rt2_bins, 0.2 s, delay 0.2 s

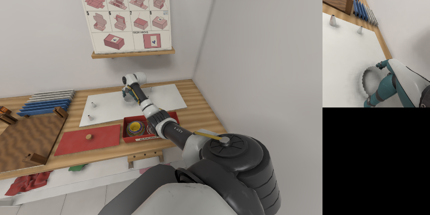R 670 -252 44, 0 0 -100, 92 39 0, 96, tips 15 -12 123, 24 105 125, 6 106 125, -10 40 66, -22 39 60. Base. Camera 69 -53 608, 51 -43 -75, -63 -78 2

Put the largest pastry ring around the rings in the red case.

0 128 128 128 128 128 128 24 128 132 128 128 126 128 128 126 128 128 128 128 128 128 128 128 128 128
